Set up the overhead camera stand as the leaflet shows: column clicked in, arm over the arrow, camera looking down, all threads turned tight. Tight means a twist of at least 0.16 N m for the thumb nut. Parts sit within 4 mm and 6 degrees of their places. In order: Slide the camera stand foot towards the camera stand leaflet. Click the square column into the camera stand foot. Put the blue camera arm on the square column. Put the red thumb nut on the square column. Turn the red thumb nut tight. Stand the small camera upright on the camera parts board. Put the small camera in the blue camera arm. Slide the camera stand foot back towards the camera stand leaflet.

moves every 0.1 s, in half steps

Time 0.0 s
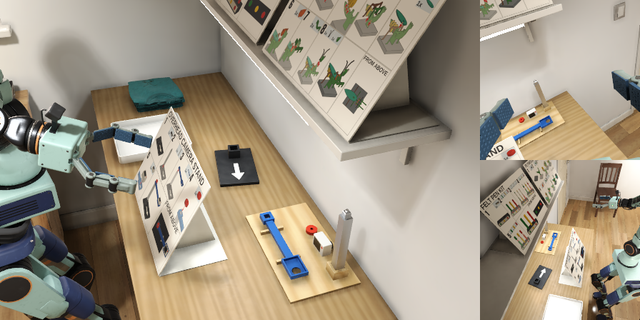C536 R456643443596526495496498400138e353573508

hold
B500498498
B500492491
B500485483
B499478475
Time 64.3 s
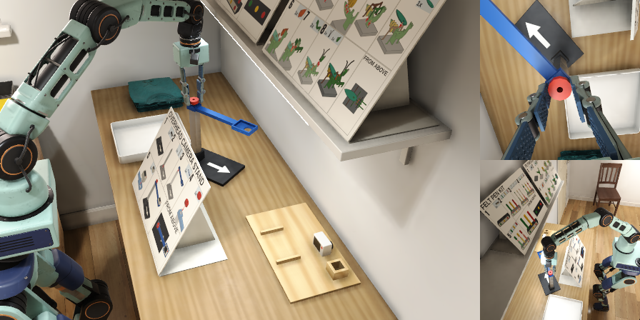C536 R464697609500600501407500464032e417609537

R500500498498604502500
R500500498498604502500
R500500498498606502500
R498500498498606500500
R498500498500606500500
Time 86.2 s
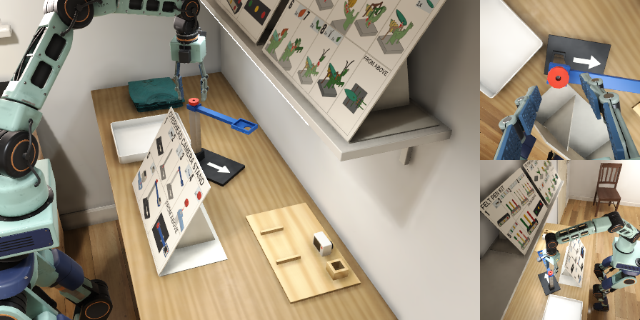C536 R463691605503600504599497483069e398604544

R543492438514472476500
R555500430513466474500
R560502425511462473500
R562504421504460474500
R564506420498456477500
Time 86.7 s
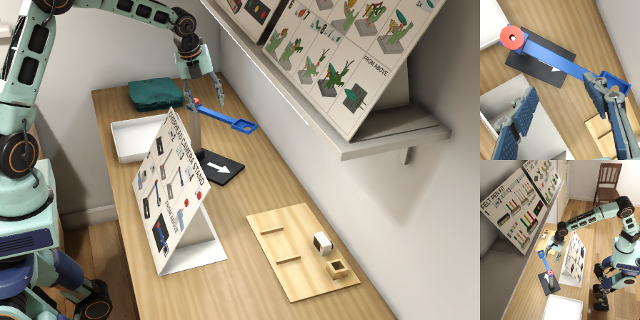C536 R478691586523595519596474514070e396589527

R566508420494452479500
R567510418491452480500
R565514418489454482500
R564518420489454484500
R562524421489456484500
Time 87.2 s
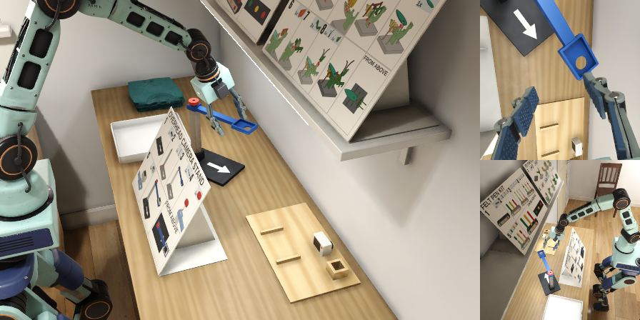C536 R496694564531592523574461555070e405587514

R561528417489460484500
R559528419491462484500
R558528421489464484500
R561530419487468484500
R561532419484470485500
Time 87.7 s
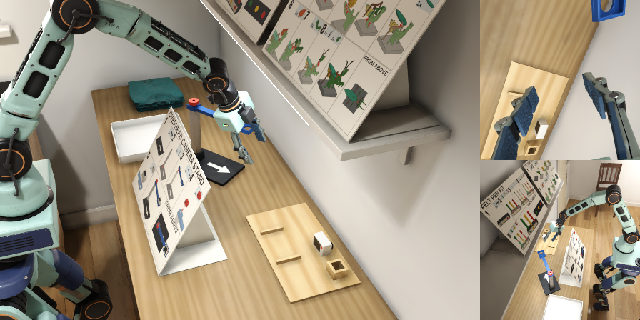C536 R513702541537590525543460581070e418590502

R559534419482474487500
R561536419482476487500
R558534423482478487500
R558536421480478486500
R558540423480474484500
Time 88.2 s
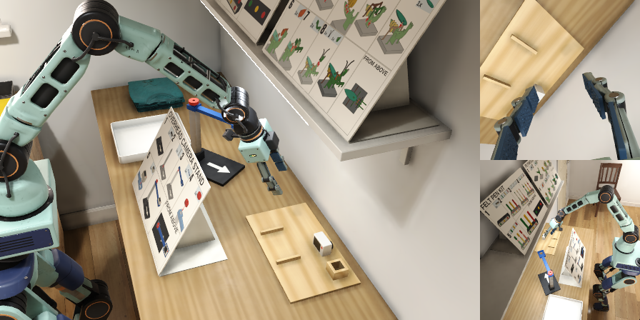C536 R527710521542589519521470593070e430597493

R555546426481470481500
R552552432482464477500
R547556441482460475500
R543560449482458473500
R538564458485460471500
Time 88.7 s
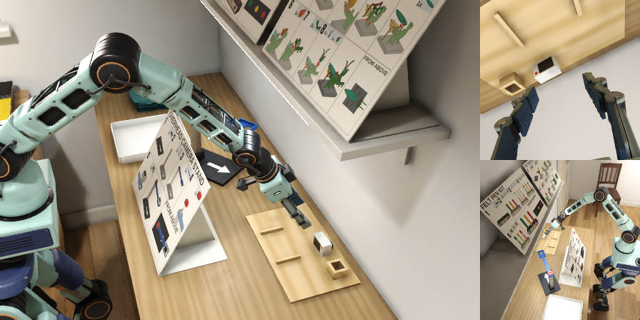C536 R543726502554582519480490598070e442610474

R531568471488468478500
R523566486493480485500
R513552498497490491500
R504534501
R502514500
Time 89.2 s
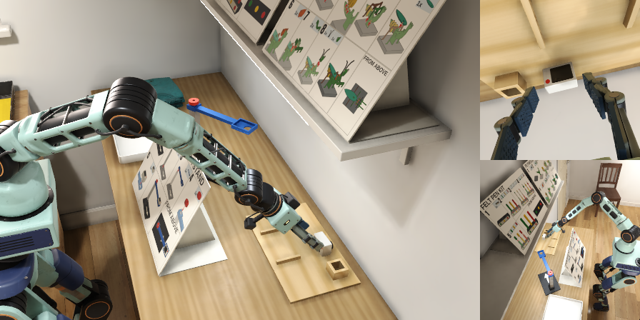C536 R548741497560576524463500593070e449625461

hold
hold
hold
R504508503
R510514504
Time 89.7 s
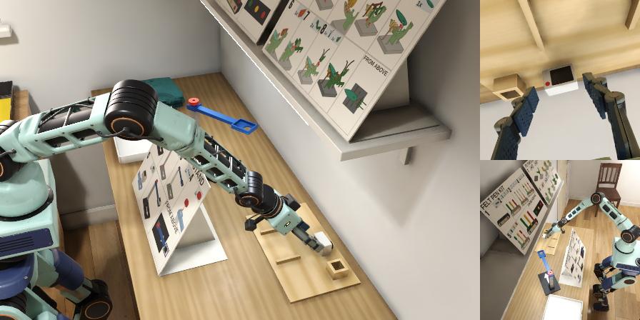C536 R549743498560576524463500593070e449626462

R517526507
R525532510500500498500
R523530510
R517524507
R513516504
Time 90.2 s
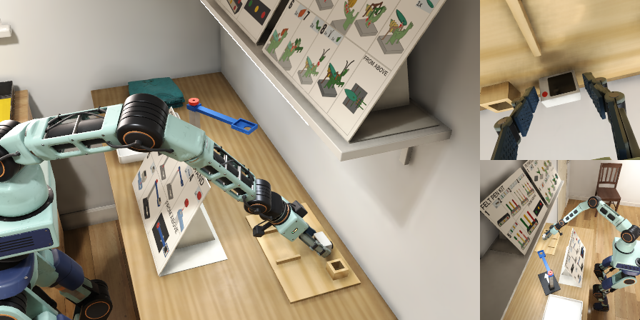C536 R555750500561576524463500593070e453634464

R510512504
hold
R500502500
R500500500500500500460
R500500500500500500460
